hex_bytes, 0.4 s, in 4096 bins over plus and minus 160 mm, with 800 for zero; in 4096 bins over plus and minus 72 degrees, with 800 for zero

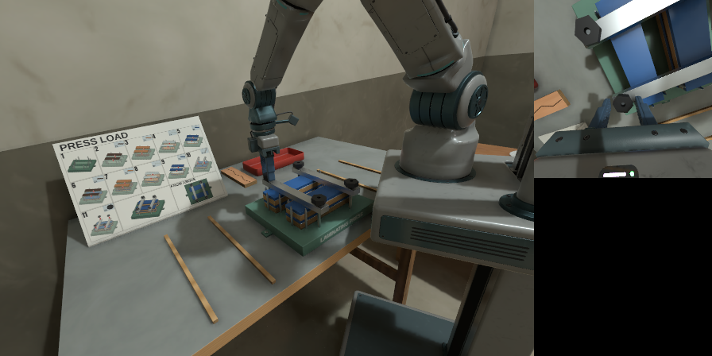R -25 288 660, 1 100 0, 30 0 -95, 43. Base. Camera 404, -4 42 91, 99 10 0

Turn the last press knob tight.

8048038027FC7F92AA9B1800800800
